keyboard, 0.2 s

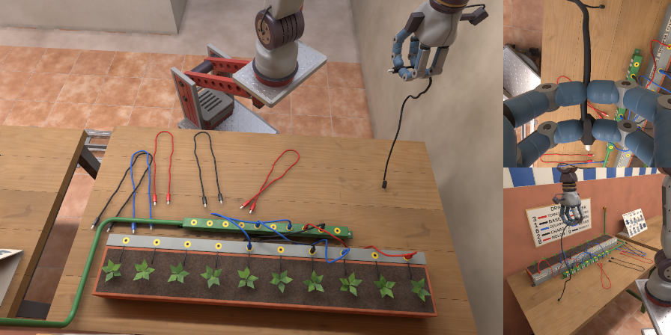R 344 458 500, 1 100 -2, 13 -2 -99, 0, tips 18 -7 130, 18 7 131, -18 11 130, -18 -11 130. Base. Camera 939, 1 87 49, 100 -1 0

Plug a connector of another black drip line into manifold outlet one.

> a15 f20 w11 e6
